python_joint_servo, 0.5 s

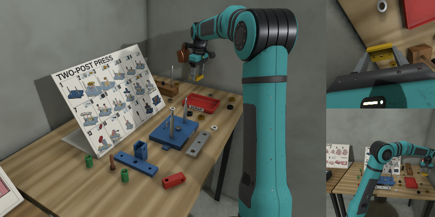R joints 69 19 87 0 74 -44, 339 -729 75, 0 0 -100, 43 90 0, 63. Camera 245 383 530, 20 -84 -51, -97 -24 1
arm.servo_j([1.206, 0.332, 1.512, -0.002, 1.295, -0.761])
arm.gripper.move(0.063)

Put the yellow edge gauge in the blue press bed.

arm.servo_j([1.196, 0.251, 1.591, -0.001, 1.298, -0.779])
arm.gripper.move(0.053)
